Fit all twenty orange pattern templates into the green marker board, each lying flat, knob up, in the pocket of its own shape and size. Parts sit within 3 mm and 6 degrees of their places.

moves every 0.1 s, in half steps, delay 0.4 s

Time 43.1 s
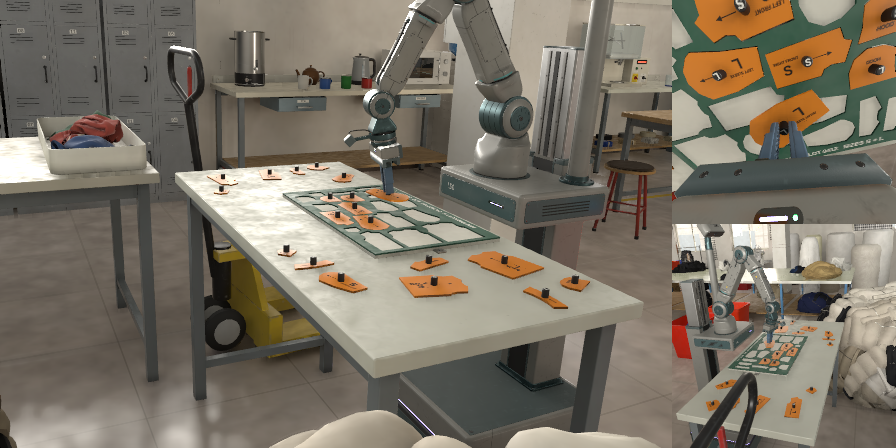C517 R541610676516599504480500598013e573477684

R520532496500508500500
R507526498
R502518501
R500510500
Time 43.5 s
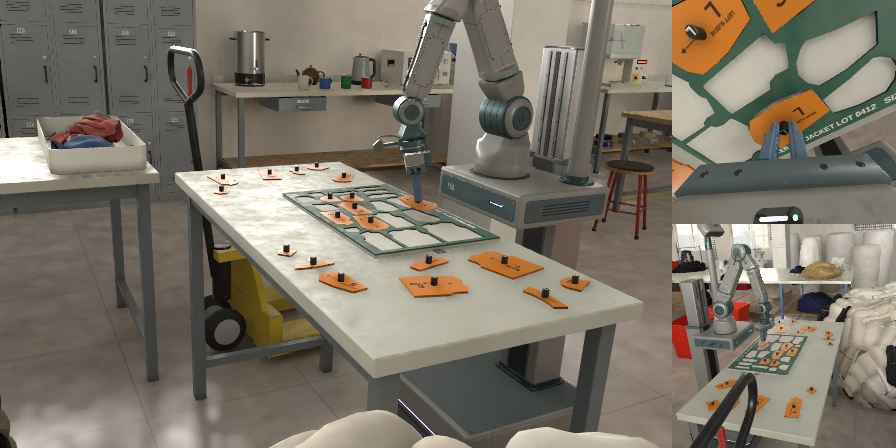C517 R558614672517599499506500600013e580475683

hold
hold
hold
hold
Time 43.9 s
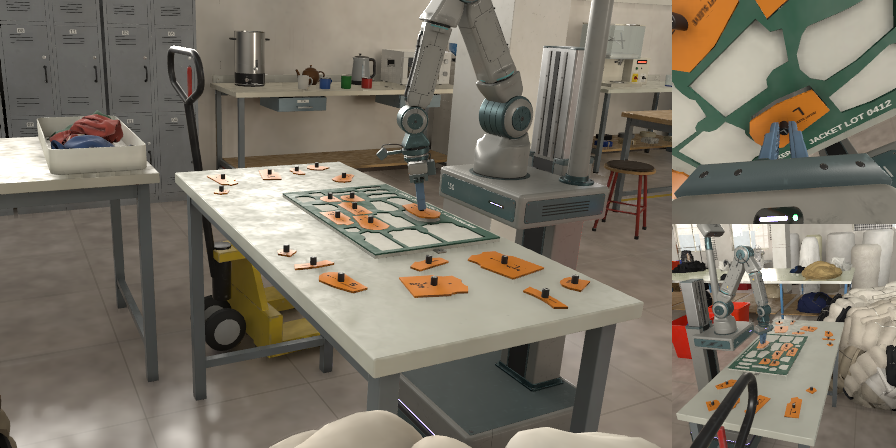C517 R560619671517599499508500600013e575477681

R498502499
R498506499
R498510499
R500512500
R500510500
R500506500
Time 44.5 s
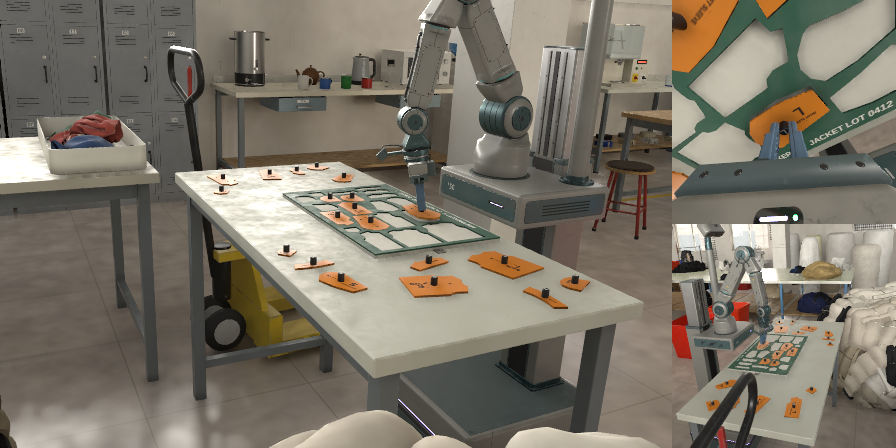C517 R559620671517599499508500600013e575478680

hold
R500502500
hold
hold
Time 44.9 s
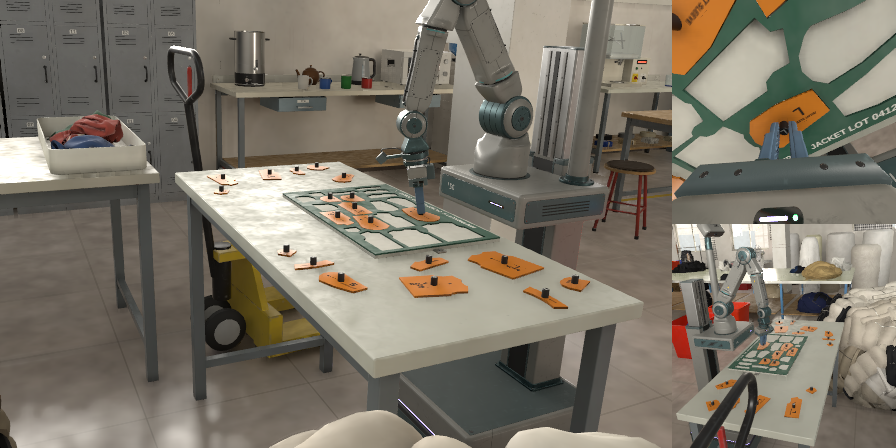C517 R559622671517598499508500600013e572479680

R500502500500500500511
hold
hold
hold
R501496503
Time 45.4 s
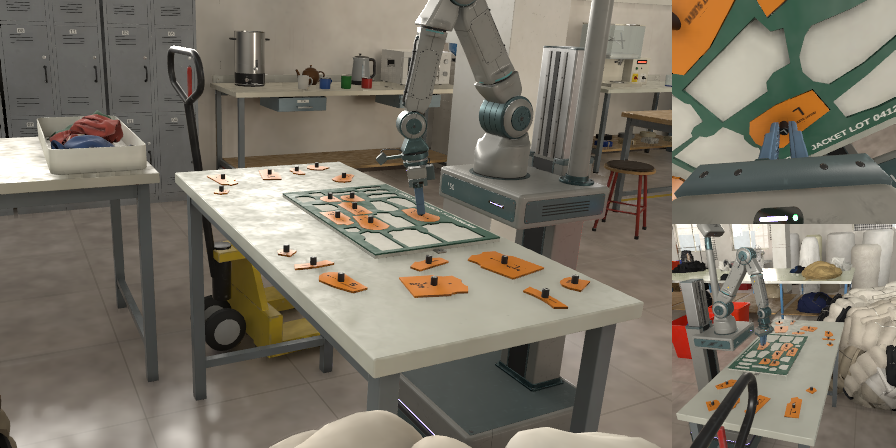C517 R559622671517598498507500600013e572479680

R499484502
R501470498502498501508
R499466479
R497468457501496503500
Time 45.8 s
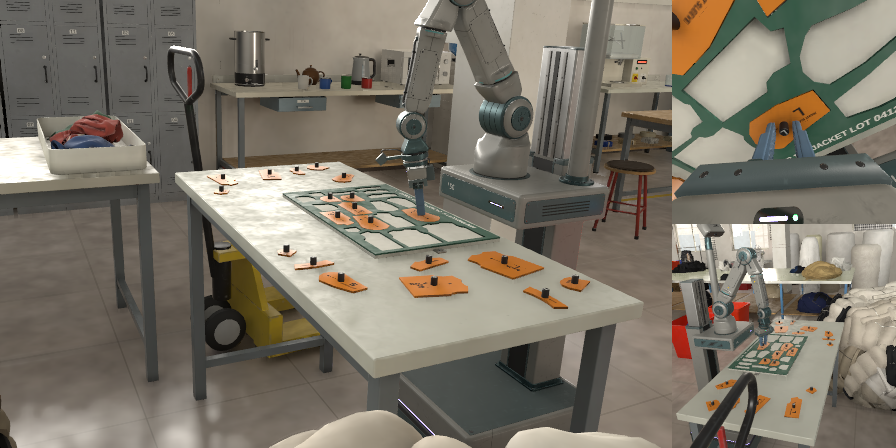C517 R559622671517598498507500600024e571480680

R494474427501492504500
R494478401500490506500
R493484384500488506500
R491490377500488506500
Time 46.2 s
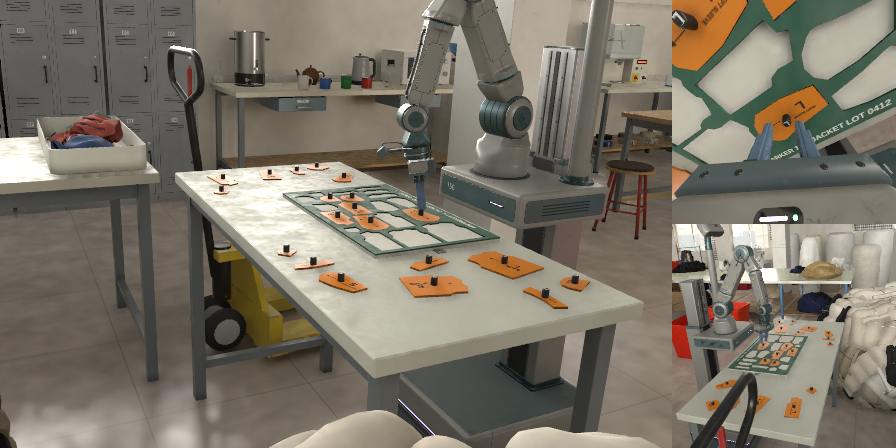C517 R559617669517599499506500600032e577477680

R492494375499488508500
R492498374498488508500
R492500374498488508500
R490502375498488508500
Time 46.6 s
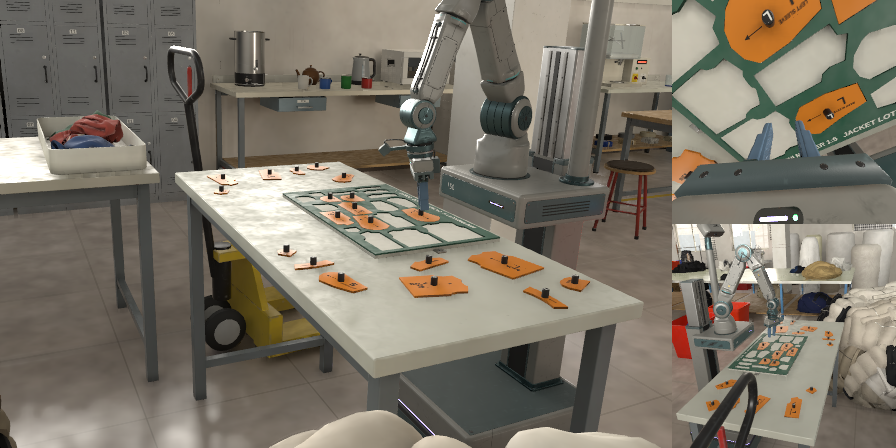C517 R558613648513599501499499600032e584476673

R492504375498488508500
R492506375498488508500
R492508382498488508500
R493510393498488508500
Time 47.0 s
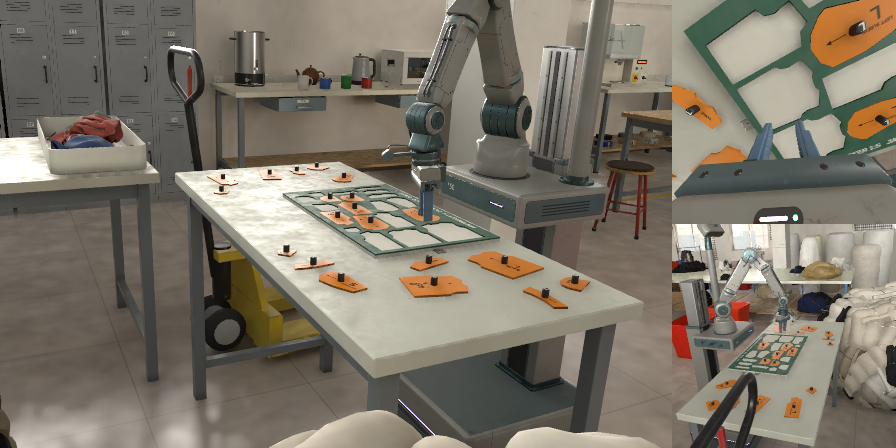C517 R557612623508600501491500600032e586480661

R496516415498492506500
R497522438499494504500
R497522463499496502500
R497514482
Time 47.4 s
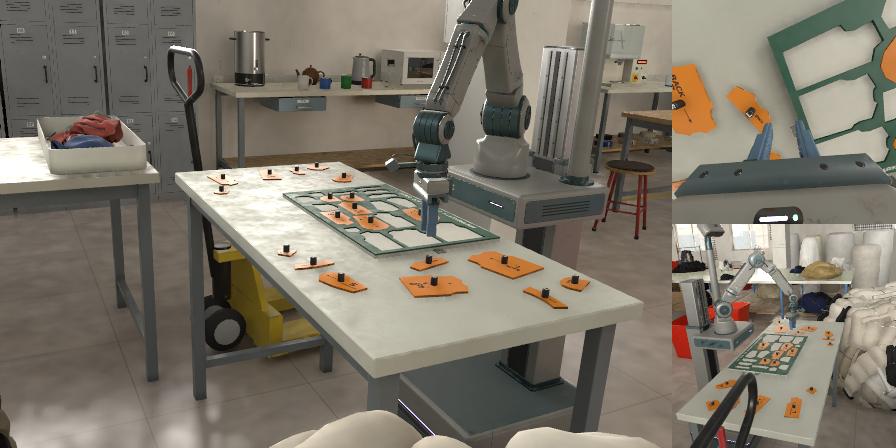C517 R555613598503600501482500598032e588488648

hold
R501500498
R500500500
hold
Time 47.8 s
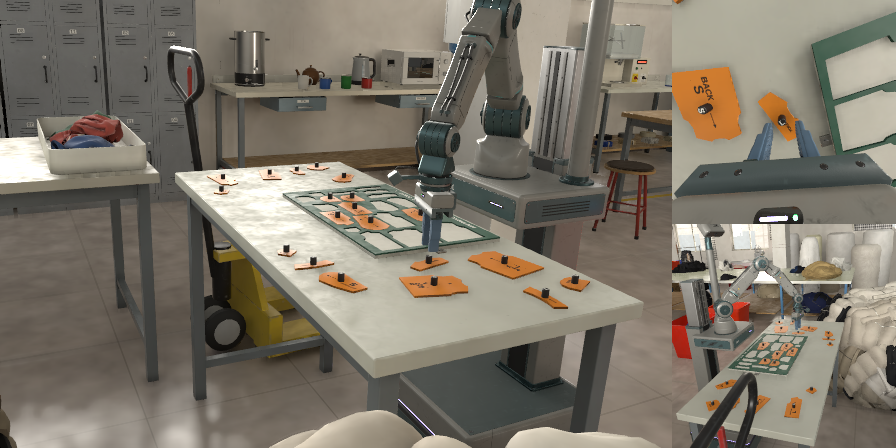C517 R555618586500600501478499598032e588496638

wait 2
R500512500
R499524502
R499532502
R500528500
R500520500
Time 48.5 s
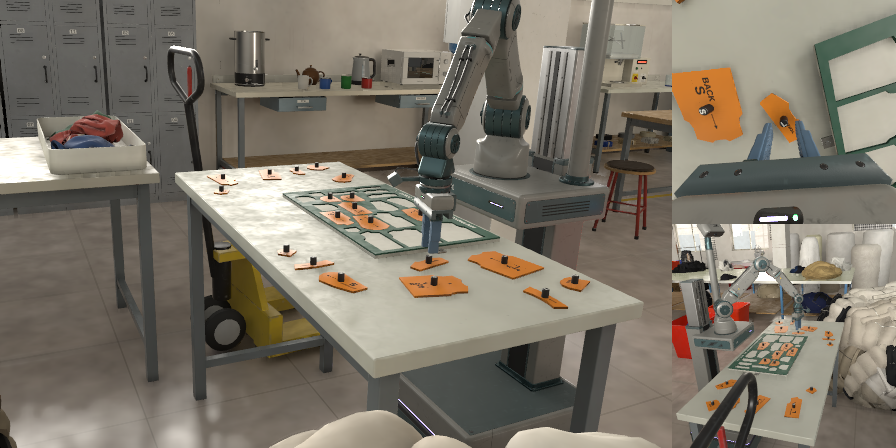C517 R555618586500600500478500598032e588497638

R500510500500500500468
hold
R500500500
hold
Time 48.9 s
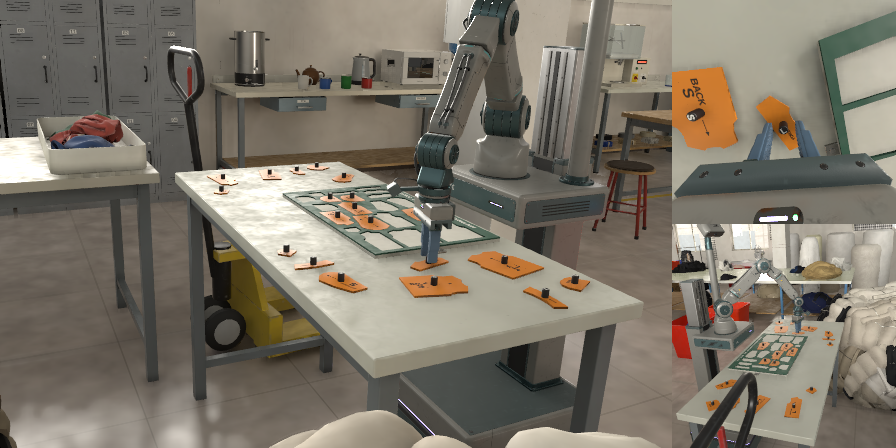C517 R555624586500600500478500598032e586500636

R500498500
R500484500
R499468504
R497456522
R495454547500502500500
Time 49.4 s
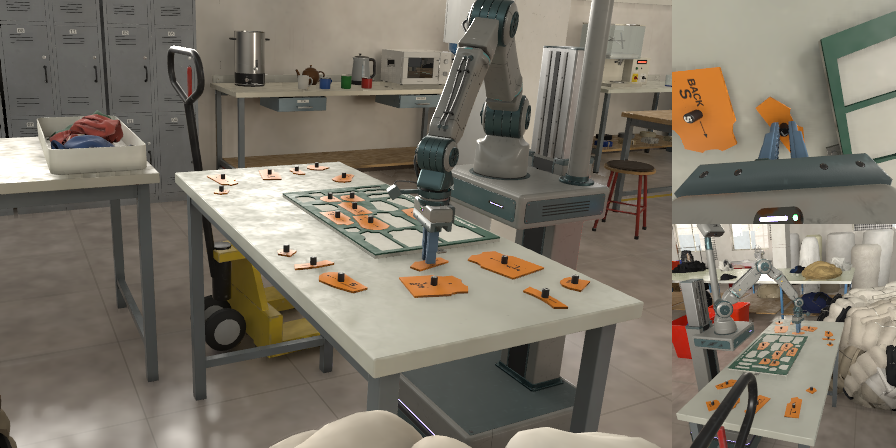C517 R555625586500600500478500598013e586500636

R489452580500504500500
R484456608500506500500
R482468629500508500500
R484480636500508500500
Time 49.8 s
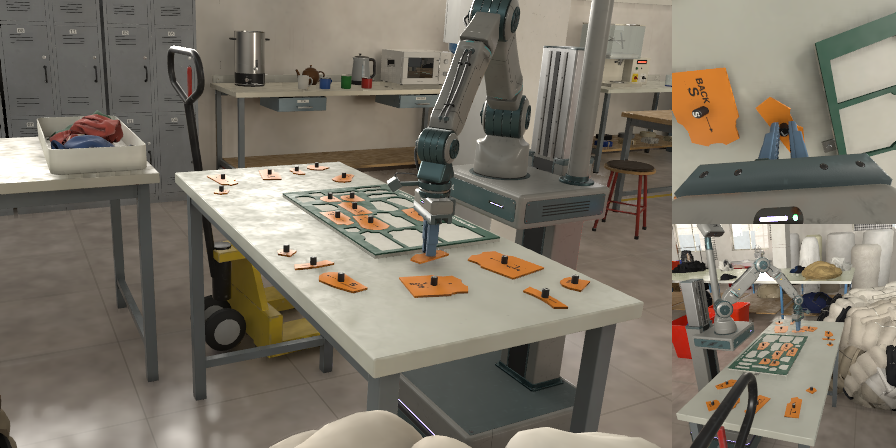C517 R554619588500600500478500598013e587497638

R484490636501508498500
R484492636501508498500
R481494637502508501500
R483494637502506501500
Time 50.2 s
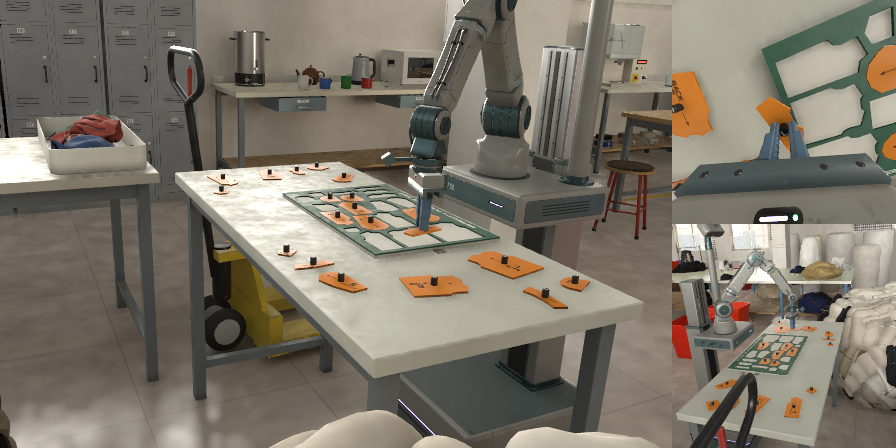C517 R551611608500600500482500598013e588485652

R484496636502506501500
R482498635501508498500
R482502635500508500500
R484504636500508500500
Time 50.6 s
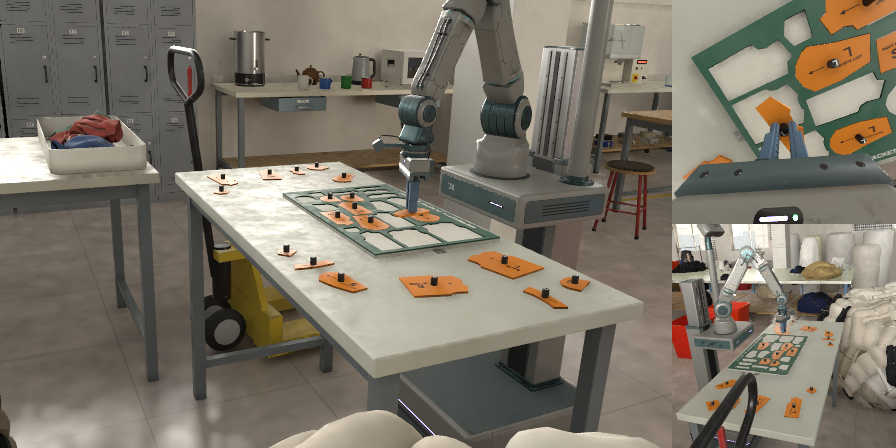C517 R548609635500600499487501599013e586477667

R484506636502506501500
R482506633502508501500
R482508633500508500500
R482510633501508498500
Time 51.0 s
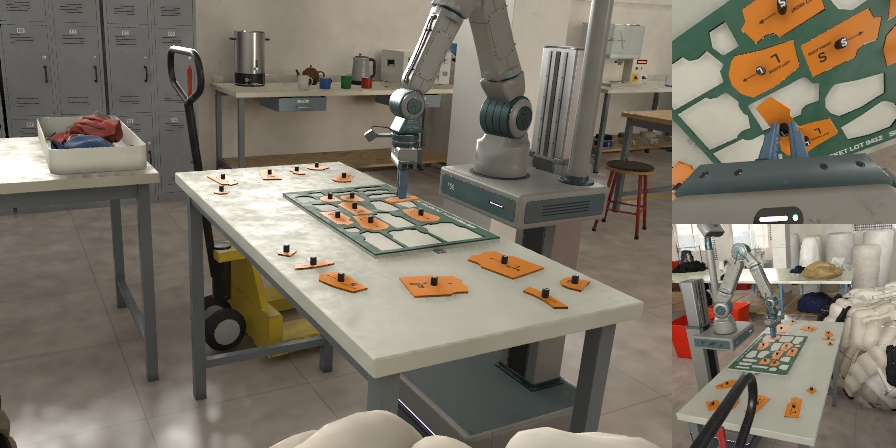C517 R544609663500600499492501600013e584473680

R482510629501506498500
R484512617502506501500
R487516592
R491522568502504501500
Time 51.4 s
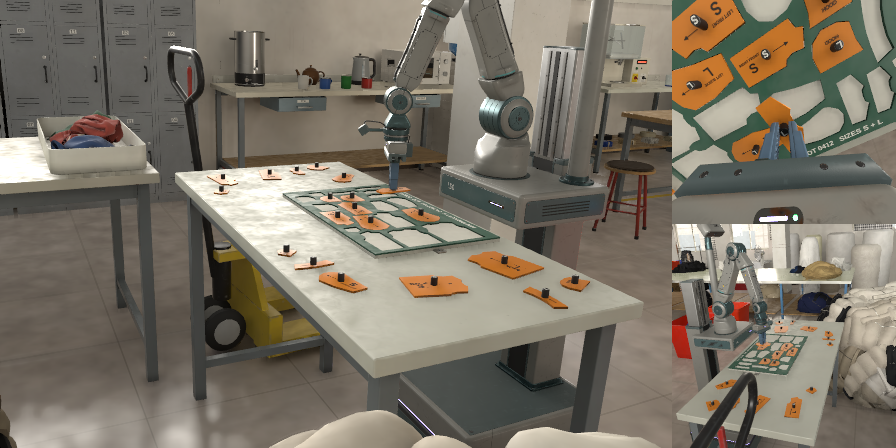C517 R540610694500600499498501600013e579473696

R493528540
R498532520
R498528506
R500520500
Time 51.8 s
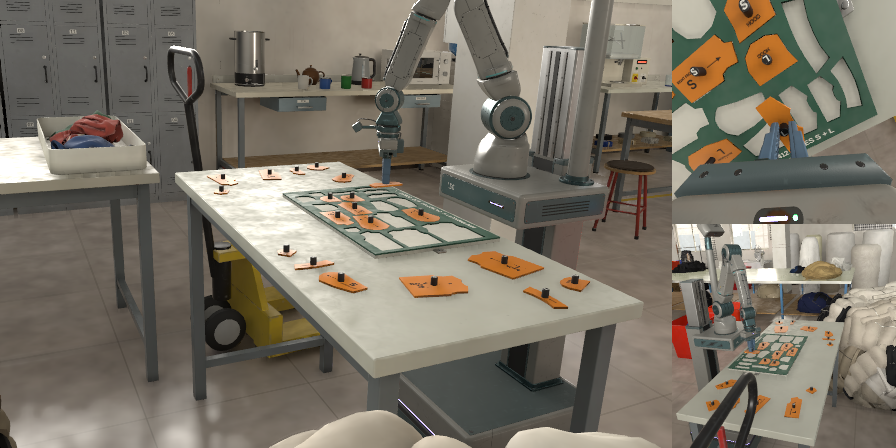C517 R537613714500600500502500600013e574475704

hold
hold
hold
hold
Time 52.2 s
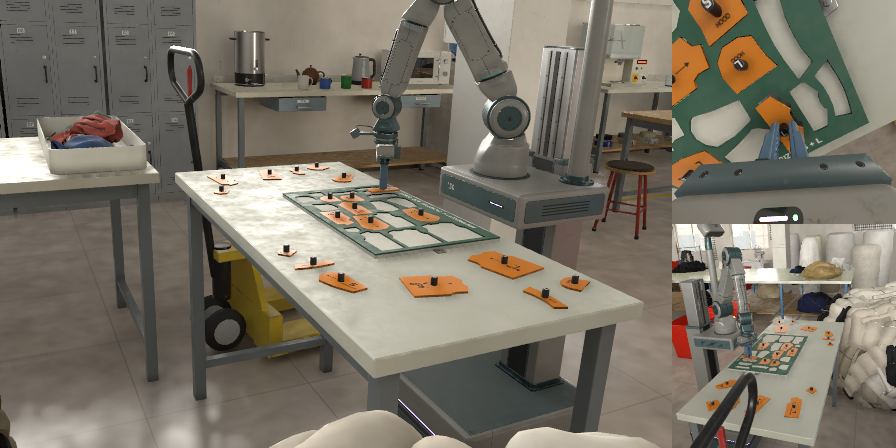C517 R536619720500600500503500600013e567479708

hold
R499504502
R499508502
R499512502
R500512500
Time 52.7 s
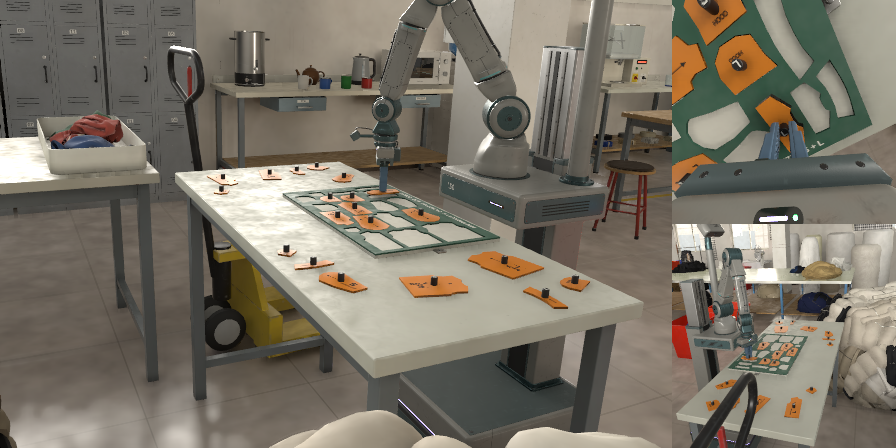C517 R536620720500600500503500600013e567479708

R500508500
R500506500
hold
hold
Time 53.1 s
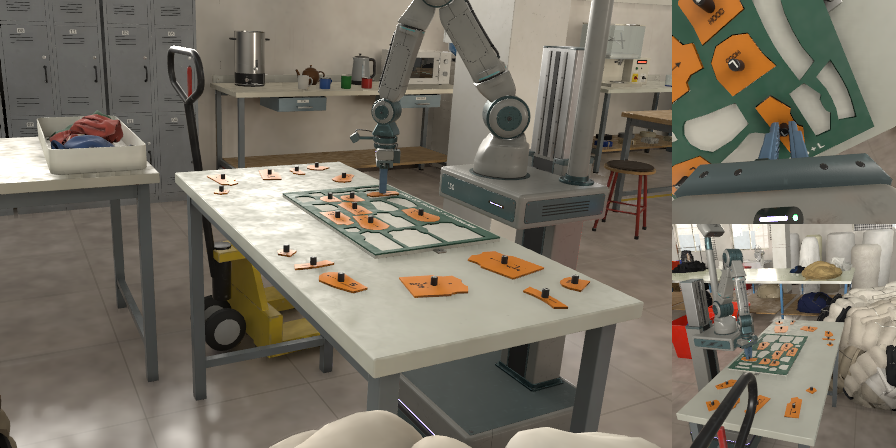C517 R536622720500600500503500600013e565480709

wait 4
R500500500500500500511
hold
hold
hold
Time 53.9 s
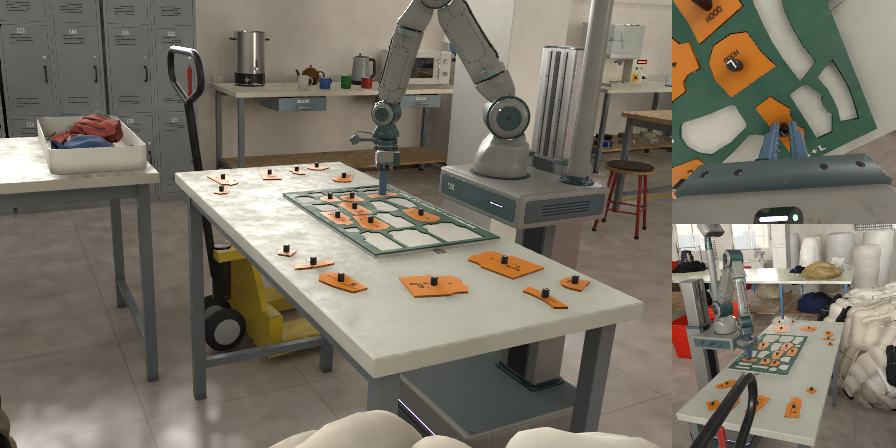C517 R536623720500600500503500600013e564481709

R500492500
R500476500
R496464511498492499508
R486460529499478497500e527484502
R473466558499458496500
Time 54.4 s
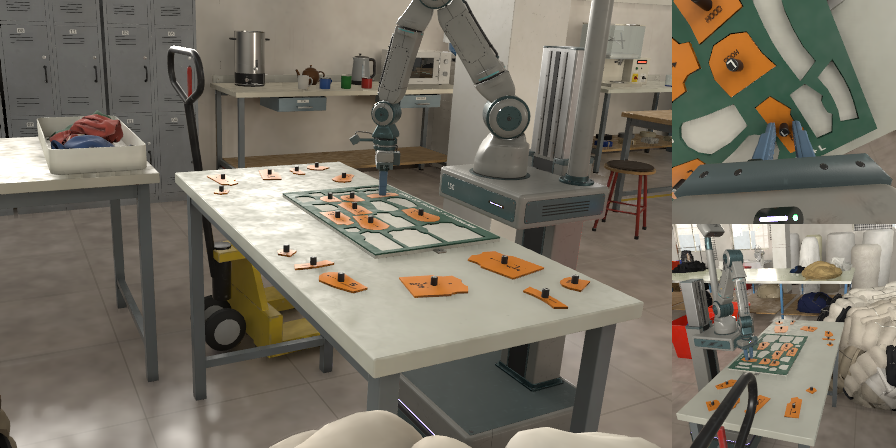C517 R536623720500600500503500600024e564481709

R458472585502434492500
R449480607503418490500
R442488620505410491500
R441496624505406491500
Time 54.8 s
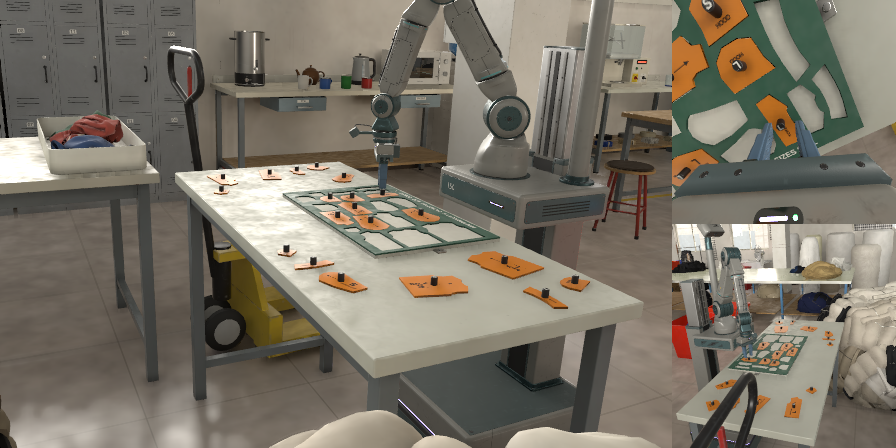C517 R534616724501600500493500600032e569478710

R441502626507404492500
R442506622508408494500
R445508613509414497500
R455512595509426499500
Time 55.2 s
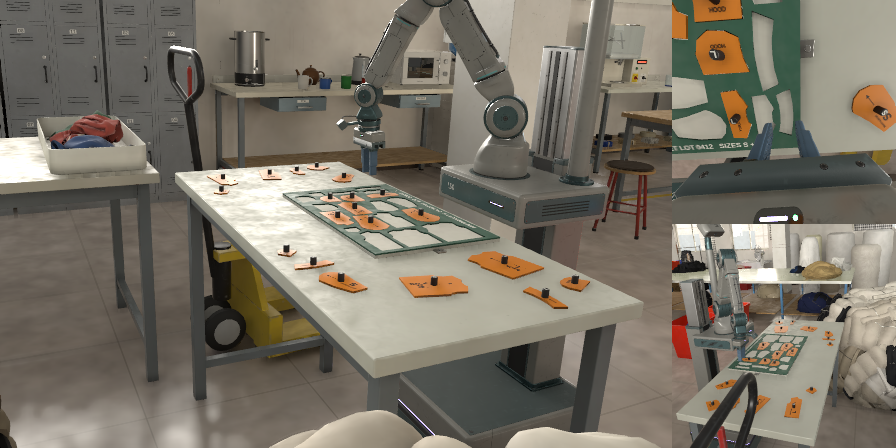C517 R524612746506600505440500580032e565482722

R463520574506442500500
R476522549504460499500
R486518525504478501500
R495510509
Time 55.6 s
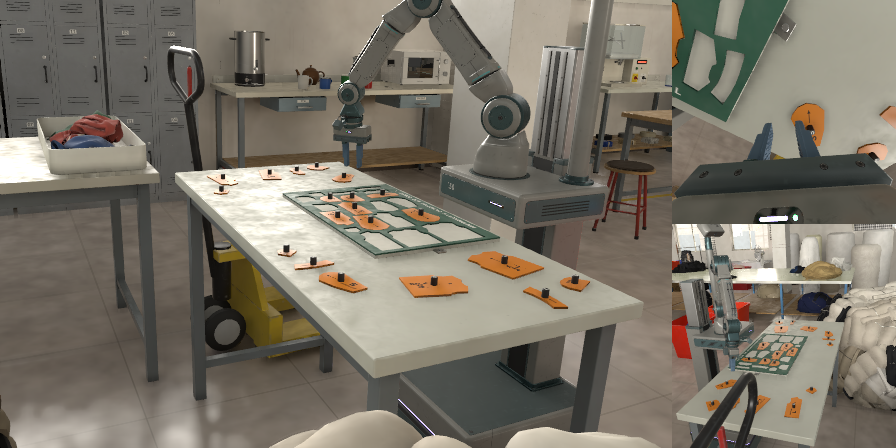C517 R513613770505599514404501529032e561490735

R499502502502498501500
R500500500500500500500
hold
R500500500
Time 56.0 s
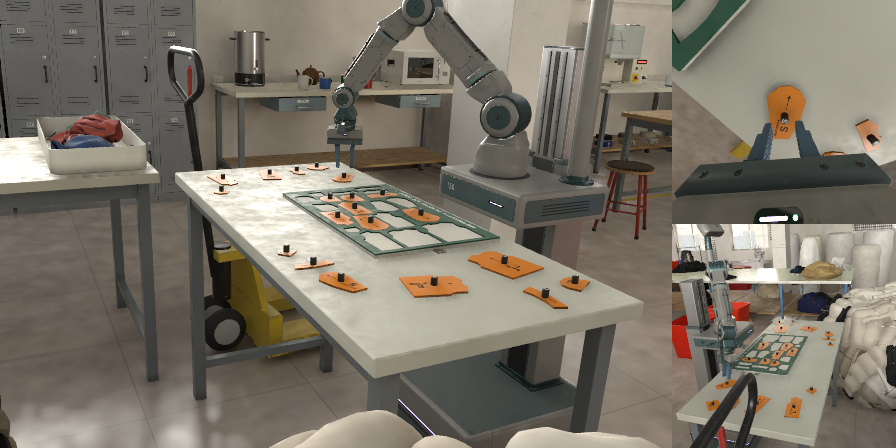C517 R508617779501599517400501505032e559493740

hold
hold
R502512501
R502522501
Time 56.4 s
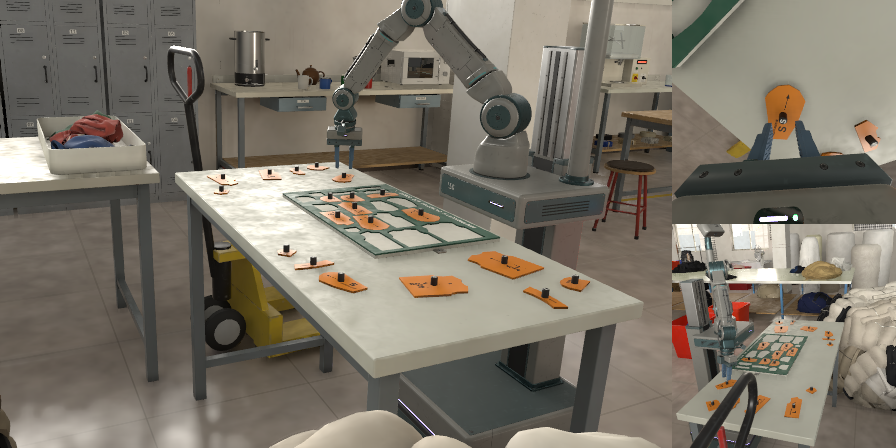C517 R508617779501598517400500504032e559493740

R502530501
R500528500
R500520500
R500512500500500500468
hold
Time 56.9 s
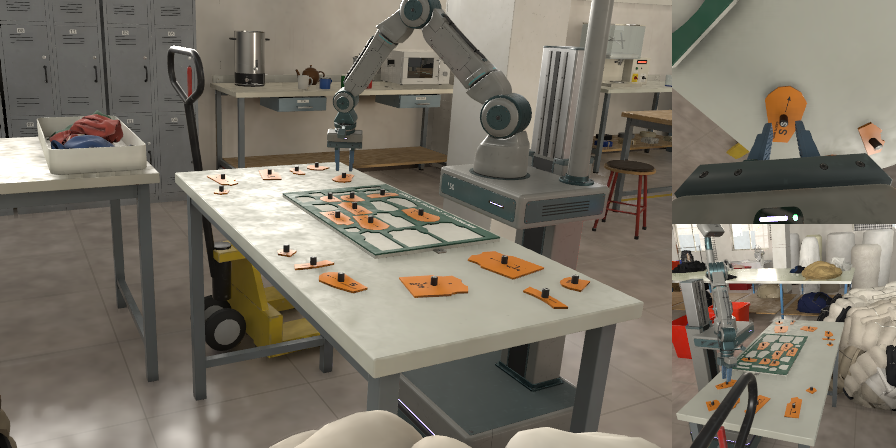C517 R508621779501598517400500504032e557495741

hold
hold
R500496500
R500484500
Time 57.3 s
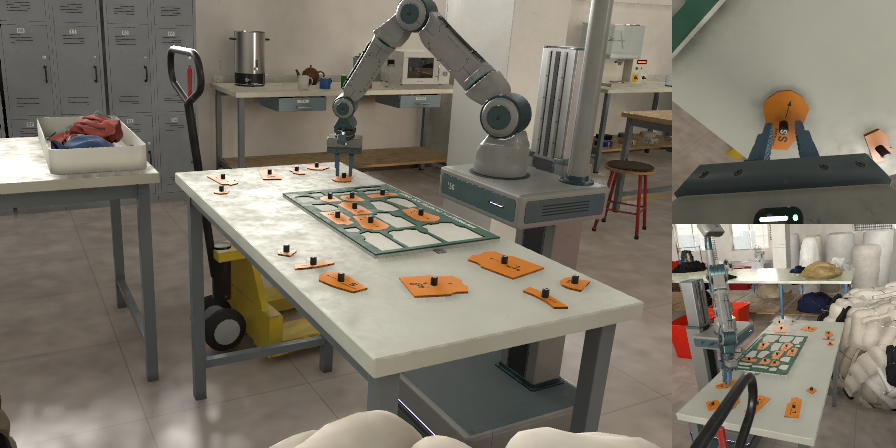C517 R508624779501598517400500504016e556497741

R501468496500502500500
R510458482500514500500
R520452462500532500500
R536452434500558500500
R550458411500578500500
